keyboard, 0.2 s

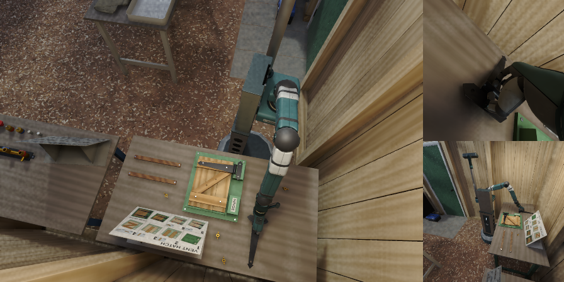R 236 1339 54, 0 100 0, -22 0 -97, 7, tips 19 32 105, 20 62 109, 7 45 63. Base. Camera 2198, -1 92 38, 100 1 0

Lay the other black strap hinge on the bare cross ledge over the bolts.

> d16 r21 s4 q1 x7
